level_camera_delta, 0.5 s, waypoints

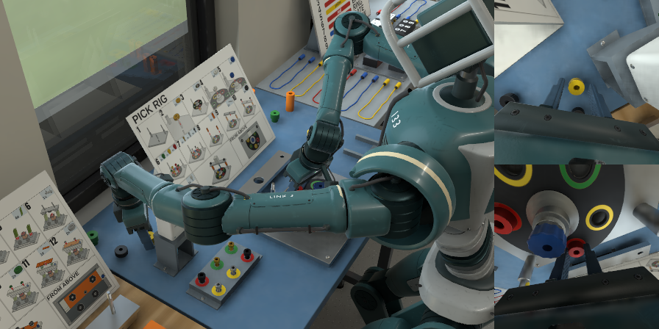R 114 928 1048, -22 94 26, -75 1 -66, 27. L -238 951 909, 17 99 3, 19 0 -98, 44. Base. Camera 1780, -1 63 78, 100 1 0

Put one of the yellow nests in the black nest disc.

R500501500500500500487 L500500500499500500470 B500500500
